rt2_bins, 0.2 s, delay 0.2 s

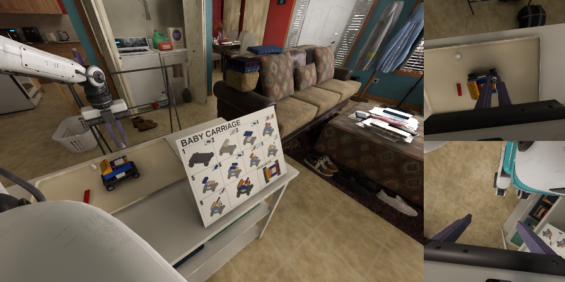R 242 -185 285, 0 0 -100, 0 100 0, 128. L 326 626 143, 1 1 -100, 94 -34 1, 14. Base. Head 35 38. Camera 140 49 529, 65 45 -61, 57 -82 0

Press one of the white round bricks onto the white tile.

0 128 128 128 128 128 128 0 127 126 126 128 128 130 255 128 128 128 128 128
